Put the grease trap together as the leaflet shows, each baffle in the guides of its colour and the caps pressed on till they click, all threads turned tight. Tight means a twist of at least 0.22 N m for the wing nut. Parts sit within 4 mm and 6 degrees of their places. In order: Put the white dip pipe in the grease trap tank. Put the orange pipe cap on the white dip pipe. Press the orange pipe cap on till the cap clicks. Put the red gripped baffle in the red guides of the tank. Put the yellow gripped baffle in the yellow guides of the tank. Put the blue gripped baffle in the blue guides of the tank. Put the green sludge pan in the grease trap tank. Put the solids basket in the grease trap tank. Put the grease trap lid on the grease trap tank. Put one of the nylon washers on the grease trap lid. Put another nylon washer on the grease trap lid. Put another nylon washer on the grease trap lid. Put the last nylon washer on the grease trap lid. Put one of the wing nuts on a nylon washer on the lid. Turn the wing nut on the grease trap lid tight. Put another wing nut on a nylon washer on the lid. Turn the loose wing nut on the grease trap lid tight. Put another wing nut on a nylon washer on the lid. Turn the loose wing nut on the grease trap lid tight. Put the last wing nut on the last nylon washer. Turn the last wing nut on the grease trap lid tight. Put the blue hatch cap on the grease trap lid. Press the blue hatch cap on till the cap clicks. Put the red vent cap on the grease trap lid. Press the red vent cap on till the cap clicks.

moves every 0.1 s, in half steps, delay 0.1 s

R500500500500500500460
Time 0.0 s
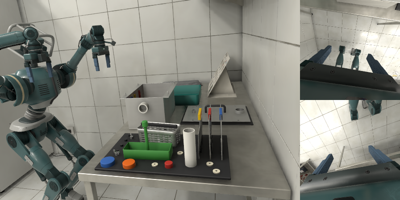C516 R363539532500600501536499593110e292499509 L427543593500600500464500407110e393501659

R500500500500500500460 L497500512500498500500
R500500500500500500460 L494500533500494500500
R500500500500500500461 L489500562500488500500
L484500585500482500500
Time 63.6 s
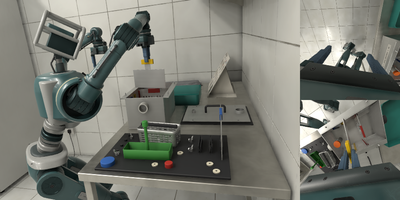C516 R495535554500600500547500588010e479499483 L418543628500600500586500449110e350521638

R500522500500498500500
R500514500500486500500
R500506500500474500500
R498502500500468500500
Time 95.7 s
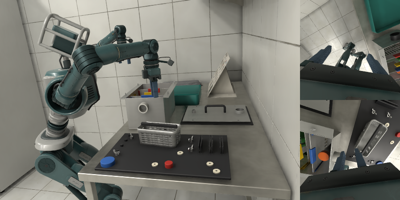C516 R500568498500600500516500401030e446515449 L454543645501600500560500420110e395521680

R507548390500576500500e469564439
R505558423500564500500e479554456
R503556457498546500500e491542473
R502540484498528498500e498528486
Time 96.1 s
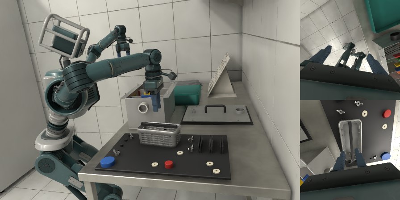C516 R501578478500600500466500406030e440527436 L454543644501600500560500420110e396521680

R502522496500514498500e501520494
R500510498500506500500
R500504500
hold
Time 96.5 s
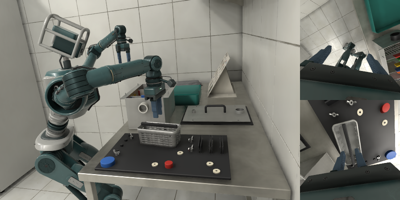C516 R501582477500600500457500410030e439531434 L454543645500600500560500420110e396521680

hold
hold
R498520502
R498540502
R498552502
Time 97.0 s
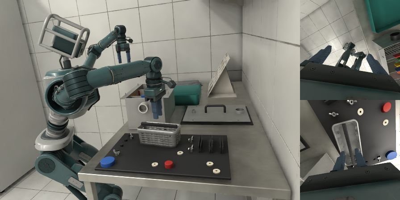C516 R501585477500600500457500410030e440532434 L454543645501600500560500420110e396521680

R498548502500502500500
R498540500e503524494
R500528500
R500516500
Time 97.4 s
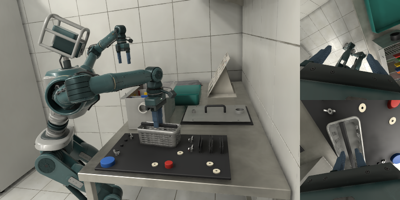C516 R501595477499600500457499410030e441537433 L454543645501600500560500420110e396521680

hold
hold
R500500500500500500470
hold
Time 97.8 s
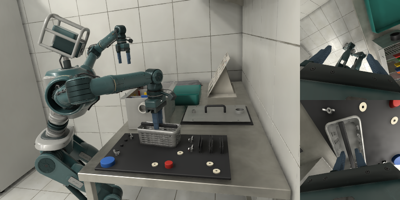C516 R501595477500600499457499410026e441537433 L454543645500600500560500420110e396521680

hold
hold
hold
hold
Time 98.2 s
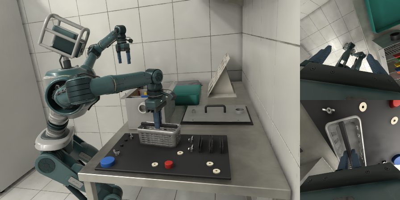C516 R501595477500600499457499410012e441537433 L454543645500600500560500420110e396521680

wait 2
R500476500
R500450500
R500416502
R499396506
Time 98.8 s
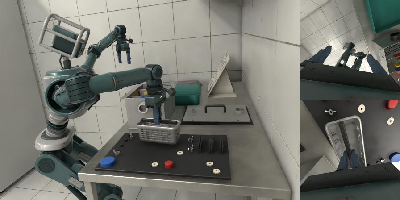C516 R501589477499600500457499410012e440536433 L454543645500600500560500420110e396521680

R498386516
R493390529
R487398546500504500500e510448531
R483406560500508500500e512444537
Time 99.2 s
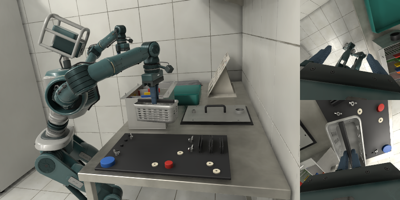C516 R500566482499600500456500410012e441529436 L454543645500600500560500420110e396521680

R479420575500514500500e515446542
R476434587500520500500e518448548
R475448598500524500500e519450554
R474460602500522500500e517452556
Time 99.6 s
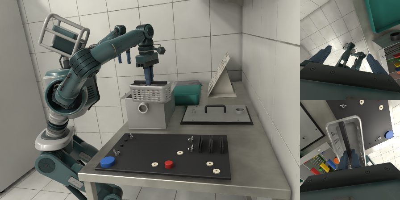C516 R495549501499600500444499417012e446515448 L454543645500600500560500420110e396521680

R472468606502522500500e517454560
R472470602502522500500e514458563
R476476585500520500500
R483484560500514500500
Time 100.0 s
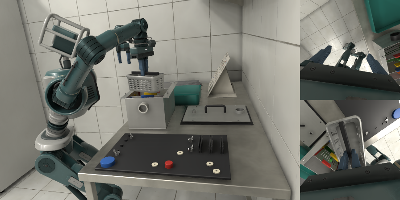C516 R490543522499600500432500427012e449506461 L454543645500600500560500420110e396521680

R492490531
hold
R500498500
hold
B500500501
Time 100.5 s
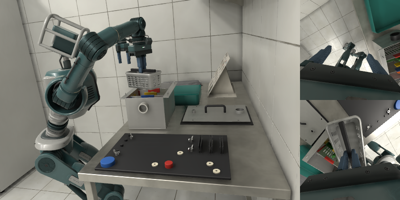C516 R489542526499600501430500428012e449505464 L454543645500600500560500420110e396521680

B502500508
B504499520
B508499535
B511500550
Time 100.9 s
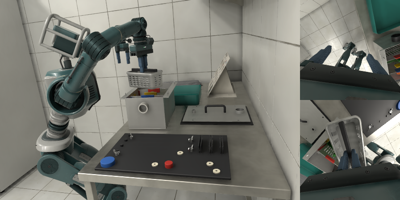C516 R491542529499600501433500426012e452505465 L451543647500600500563500422110e393521680

B513500561
B514500569
B515500574
B516500576
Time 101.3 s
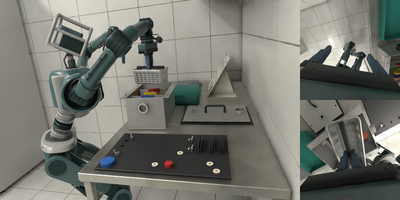C516 R498542550499600500447500415012e471505479 L438543659501600500576500435110e377521681

B516500574
B515500569
B514500562
B511500552
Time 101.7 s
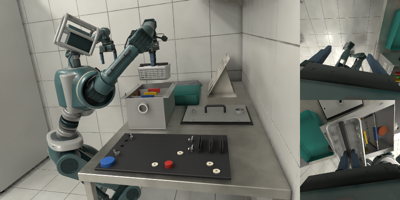C516 R503543576499600500466500406012e491505501 L421543669501600500588500452110e356521678

B508500539
B505500525
hold
hold
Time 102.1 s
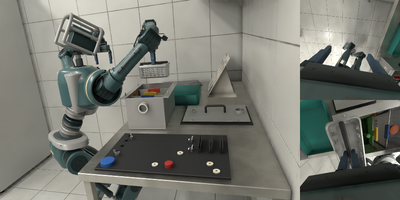C516 R503543589499600500476500403012e500505515 L412543673501600500592500462110e345521674

hold
hold
hold
R500516500
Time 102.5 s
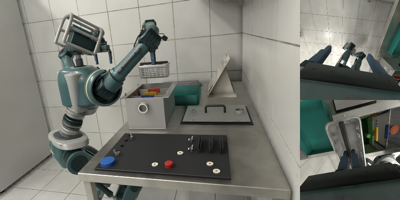C516 R503543588499600500476500403012e500505515 L412543673500600500592500461110e345521674

R500530498
R502526498
R502510500
R500502500
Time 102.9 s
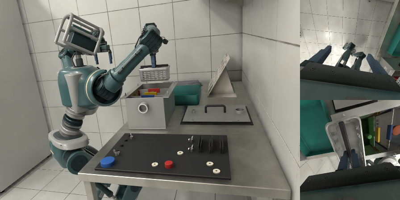C516 R503547588499600500476500403012e501506514 L413543673500600500592500461110e345521674

hold
hold
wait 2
R498516498
R498534498
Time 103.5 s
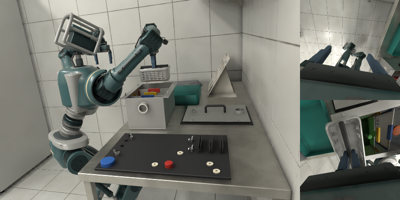C516 R503548588499600500476500403012e501506514 L412543673500600500592500461110e345521674

R498548498
R498554500
R500560500
R500562500
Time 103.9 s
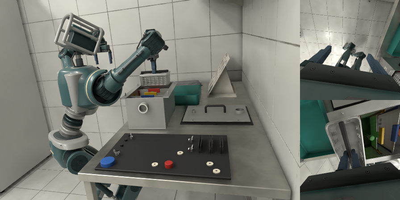C516 R503557588499600500476500403012e504509513 L412543673500600500592500461110e345521674

R500560498
R498556498e508514501
R500550500e506510501
R500540500
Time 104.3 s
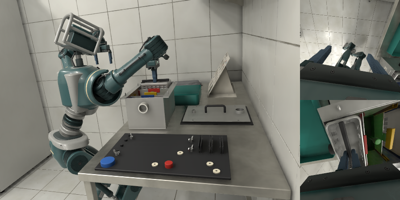C516 R502570588499600500476500403012e506514512 L412543673500600500592500461110e345521674

R500524500
hold
hold
hold
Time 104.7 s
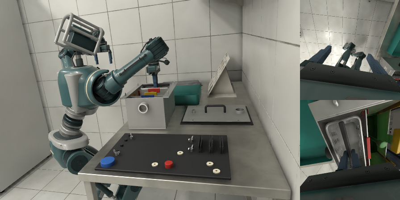C516 R503576588499600500476500403012e507515513 L412543673500600500592500461110e345521674

R500522500
R498546500
R498542498
R500520500500502500510
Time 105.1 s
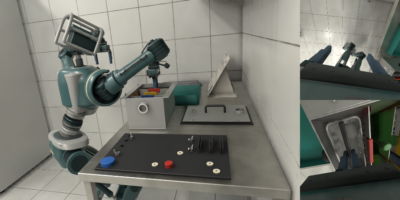C516 R502582588499600500476500403012e508517513 L412543673500600500592500461110e345521674

R500506500500502500508
hold
hold
hold
hold
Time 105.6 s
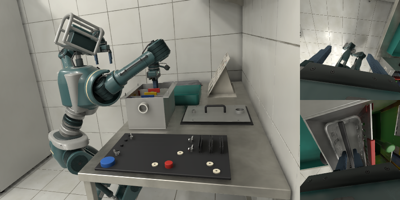C516 R502583588499600500475500403020e509518513 L412543673500600500592500461110e345521674

R500474500
R502446500500500500510
R511416495
R529406487
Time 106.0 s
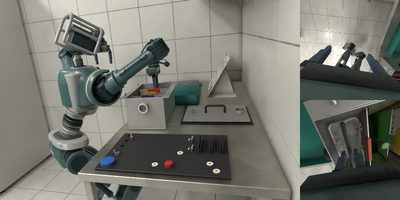C516 R503573587499600500475500403030e507515512 L412543673500600500592500461110e345521674

R561432471
R589468455e501510462
R606496445e505522461
R610504444e508526465
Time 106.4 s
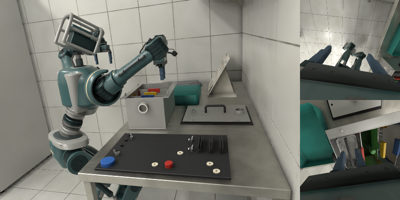C516 R517564581499600500475500403030e507515507 L412543673500600500592500461110e344521674

R610508444e509528475
R610508444500502498500e508522481
R610510444
R610508446
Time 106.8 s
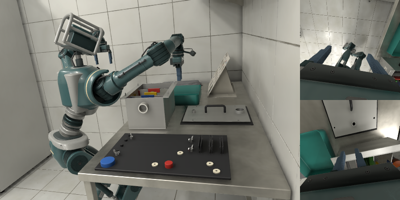C516 R542566567499600500474500403030e509521501 L412543673500600500592500461110e344521674

R610512446
R608516447
R606528447498502500500
R601544450
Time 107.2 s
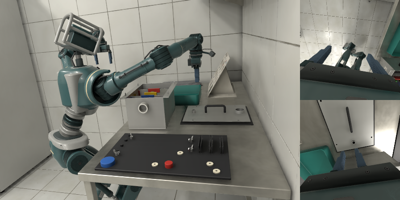C516 R562568557499600500474500403030e511525502 L412543673500600500592500461110e344521674

R586568460
R569586468
R544582481
R521566491
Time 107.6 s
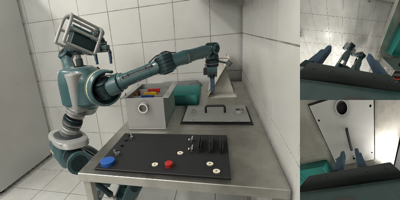C516 R578583548498600499473499404030e515532509 L412543673500600500592500461110e344521674

R508544499
R502526500
hold
R500504500
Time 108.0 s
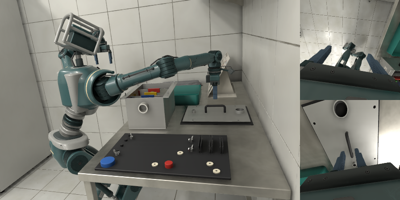C516 R580591547499600499473499404030e516537509 L412543673500600500592500461110e344521674

hold
hold
hold
R498520502
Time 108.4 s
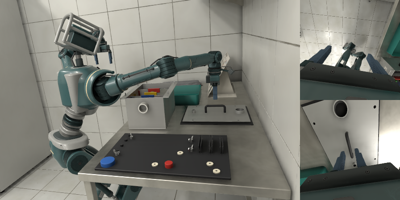C516 R580591547499600499473499404030e516537509 L412543673500600500592500461110e344521674

R498544502502502498500e503510492
R498556500e503510492
R498552500500500500500e502514496
R498542502
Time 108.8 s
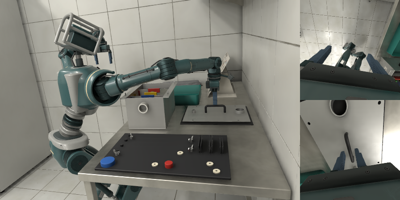C516 R580600548500600500472500404030e516539507 L412543673500600500592500461110e345521674

R500532500
R500516500
hold
hold
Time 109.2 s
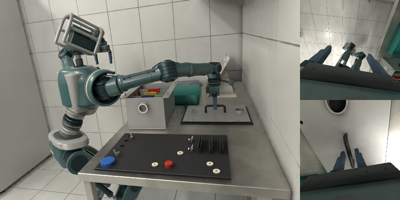C516 R579605548500600499473499404030e517541507 L412543673500600500592500461110e345521674

R500500500500500500470
hold
hold
hold
hold
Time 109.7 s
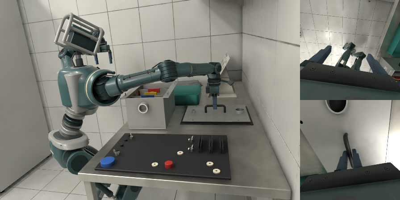C516 R579605548500600499473499404012e517541507 L412543673500600500592500461110e345521674

hold
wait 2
R500478500
R502450500
R502410502
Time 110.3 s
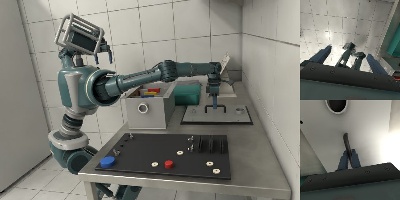C516 R580603547499600499473498404012e517540508 L413543673500600500592500461110e345521674

R498372504
R497364506
R495372509
R486382520
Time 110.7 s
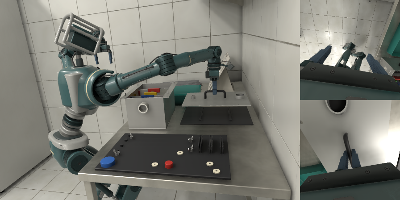C516 R579579548499600499473499404012e515532511 L413543673500600500592500461110e345521674

R478386531500502498500
R464396551500510498500
R455414564500520498500
R445436577502532500500
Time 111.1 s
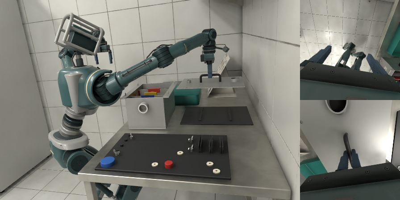C516 R573560558499600499465499406012e512524518 L413543673500600500592500461110e345521674

R440452584502540500500e483468530
R436470588500542500500e483474530
R434480590500542500500e484476534
R433486593500542500500e484482538
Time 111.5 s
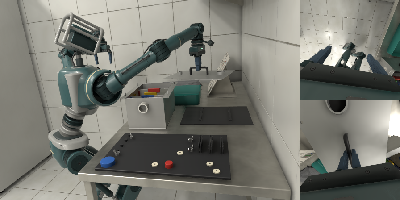C516 R563555574500600500442499419012e510519523 L413543673500600500592500461110e345521674

R434486590500542500500e483484544
R435486592500542500500e480486553
R435488592502544500500e479484557
R434488590502544500500e475486561
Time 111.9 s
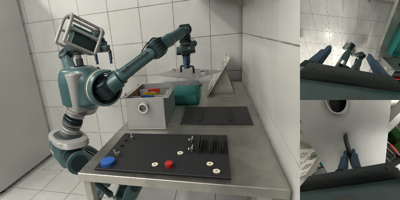C516 R548554596499600500417499445012e506515535 L413543673500600500592500461110e344521674

R436486588500544500500e470490568
R434486590500544500500e467494575
R436488590500542500500e463500575
R448490573500532500500e465504563
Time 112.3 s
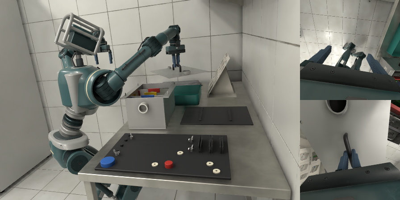C516 R536553613499600500404499471012e502514546 L413543673500600500592500461110e345521674

R464490551500524500500e471504548
R483488522e483502522
R493488507500504500500e493500507
R500490498e496498498
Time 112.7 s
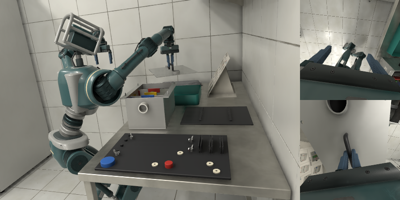C516 R530553622499600500401499485012e497515557 L413543673500600500592500461110e344521674

Re496498498
hold
hold
hold
R496488498
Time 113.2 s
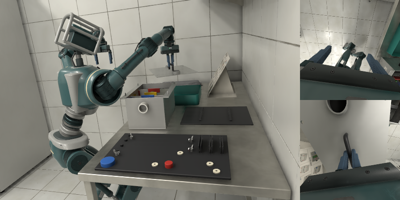C516 R530553622499600500401499485012e497515557 L413543673500600500592500461110e344521674

R496488497
hold
hold
hold
